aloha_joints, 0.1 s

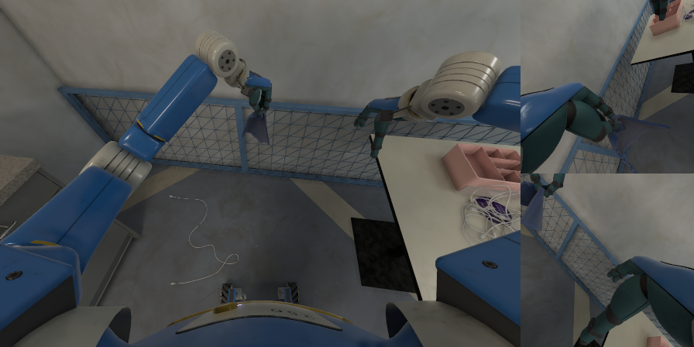R joints 56 96 -51 130 69 -63 59, 505 -287 1121, 0 0 -100, 100 0 0, 96, tips 15 -12 123, 21 106 124, 4 106 125. L joints 59 25 -31 88 53 -80 7, 642 -9 1107, 3 -3 -100, -71 70 -5, 0, tips 17 -42 123, 22 -56 126, 3 -51 123. Torso joints 690. Base. Camera 128 -2 1472, 60 -1 -80, -1 -100 0
[1.029, 0.442, -0.543, 1.542, 0.920, -1.405, 0.123, 0.00, 0.017, -0.042, 0.123, 0.022, -0.056, 0.126, 0.003, -0.051, 0.123, 0.976, 1.671, -0.885, 2.277, 1.201, -1.103, 1.027, 1.00, 0.015, -0.012, 0.123, 0.021, 0.106, 0.124, 0.004, 0.106, 0.125, 0.690, 0.000, 0.000, 0.000]

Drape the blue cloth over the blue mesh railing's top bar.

[1.029, 0.442, -0.543, 1.543, 0.920, -1.405, 0.122, 0.00, 0.020, -0.072, 0.106, 0.019, -0.030, 0.113, 0.004, -0.043, 0.119, 0.975, 1.672, -0.885, 2.278, 1.201, -1.102, 1.027, 1.00, 0.015, -0.012, 0.123, 0.021, 0.106, 0.124, 0.004, 0.106, 0.125, 0.690, 0.065, -0.010, -0.014]
